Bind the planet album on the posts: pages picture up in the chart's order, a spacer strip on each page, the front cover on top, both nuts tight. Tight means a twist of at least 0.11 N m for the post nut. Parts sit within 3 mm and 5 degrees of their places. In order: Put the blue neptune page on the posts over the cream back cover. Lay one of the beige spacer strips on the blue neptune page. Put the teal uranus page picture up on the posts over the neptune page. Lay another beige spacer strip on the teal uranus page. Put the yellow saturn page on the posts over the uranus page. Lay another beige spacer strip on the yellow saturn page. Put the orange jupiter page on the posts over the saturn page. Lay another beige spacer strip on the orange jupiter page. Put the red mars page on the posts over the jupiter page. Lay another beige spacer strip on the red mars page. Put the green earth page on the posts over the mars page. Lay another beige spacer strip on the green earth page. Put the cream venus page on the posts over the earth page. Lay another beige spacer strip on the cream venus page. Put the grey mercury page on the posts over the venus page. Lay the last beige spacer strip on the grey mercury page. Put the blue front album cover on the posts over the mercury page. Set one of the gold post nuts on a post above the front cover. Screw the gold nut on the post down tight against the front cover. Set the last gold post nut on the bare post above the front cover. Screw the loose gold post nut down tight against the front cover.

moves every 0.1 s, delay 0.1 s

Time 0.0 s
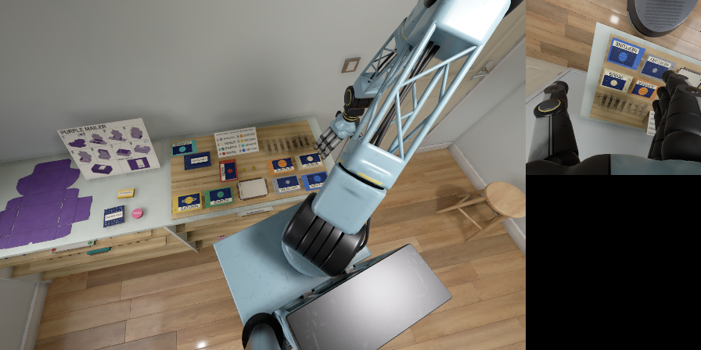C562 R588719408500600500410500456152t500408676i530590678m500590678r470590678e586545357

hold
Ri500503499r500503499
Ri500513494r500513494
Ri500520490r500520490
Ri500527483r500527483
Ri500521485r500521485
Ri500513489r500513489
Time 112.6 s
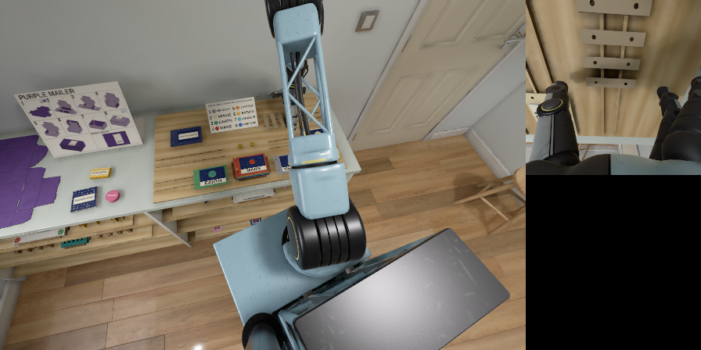C562 R536726463500600500480500598152t500407676i530625657m500590678r470619662e518568389

hold
R500504500t500502500m500498500
R500508501t500506500m500495500
R500510500500501500500t500508499m500492500
R500510500t500510499m500491500
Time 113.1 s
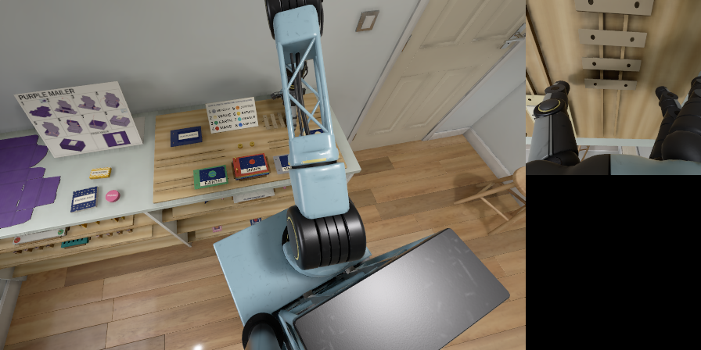C562 R535728463500600500480500598151t500412677i530625657m500586678r470619662e518569390

R500509500t500510499m500490500
R500508500t500509500m500490500
R500506500t500507500m500490500
R500504499t500506500m500489500
R500503499t500507500m500489500
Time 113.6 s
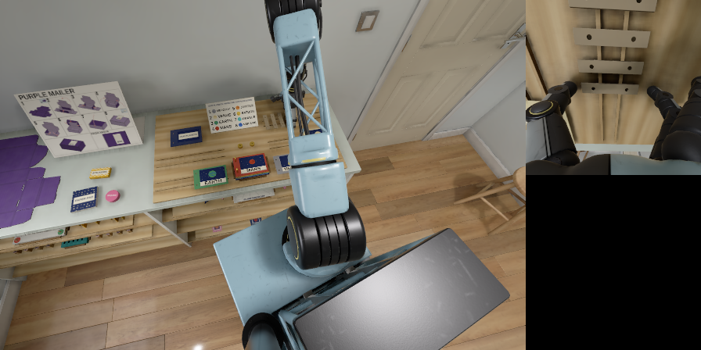C562 R535732463500600500481500598123t500424676i530625657m500570678r470619662e518573392

Rt500509500m500489500
Rt500510500m500488500
Rt500510500m500488500
Rt500510500m500494500
Rt500510500m500494500
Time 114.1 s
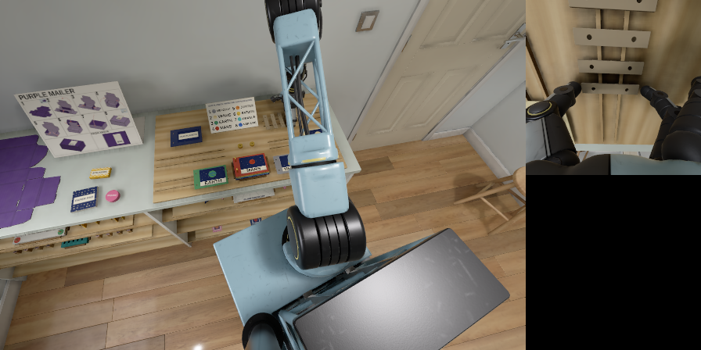C562 R535732463500600500480500598103t500432676i530625657m500558678r470619662e518573392

Rt500510500
Rt500499500m500498500
R500501500t500499501i500496504m500494501r500504497
R500500500i500494505r500501499
R500497499t500503500i500493506m500492500r500499501
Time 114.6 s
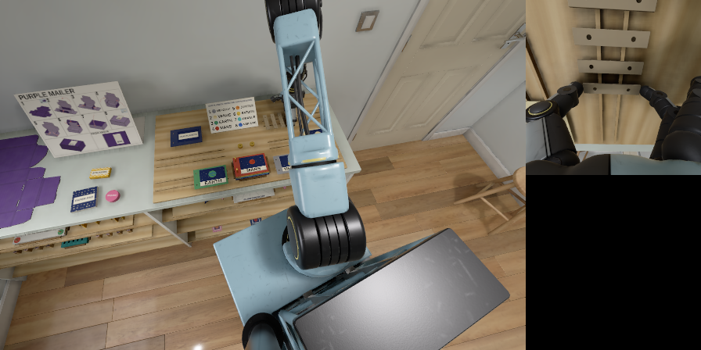C562 R535732463500600500480499598099t500434676i530623658m500557678r470620661e518573392

R499493497t500505500i500494505r500497502
R493489490i500493505r500496503
R486486481i500495504m500495500
R477485470r500495503
R472486462i500497502
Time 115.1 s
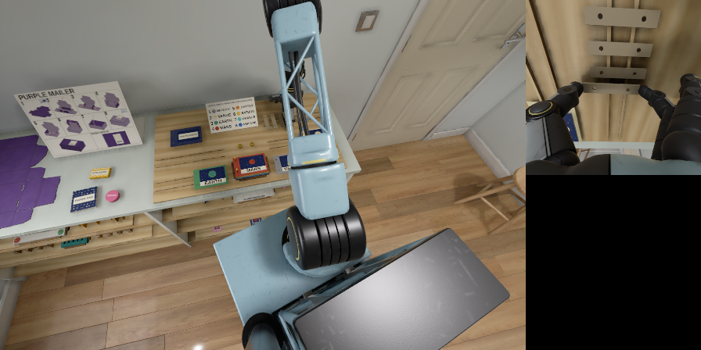C562 R531727457500600501480499598097t500435676i530614666m500555678r470616664e517567388

R466488456i500499500r500495503
R463489452
R460490448i500499500
R459490447
R458491447e471478472
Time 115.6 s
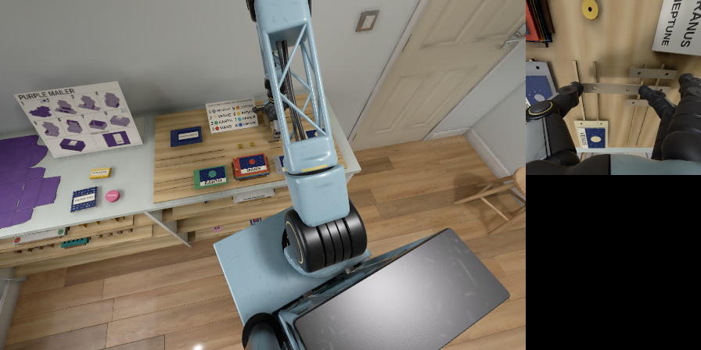C562 R512721433500600501480499598097t500435676i530611667m500556678r470611667e506552376

R458492447
R458493447
R459493447
R461493450
R462493453
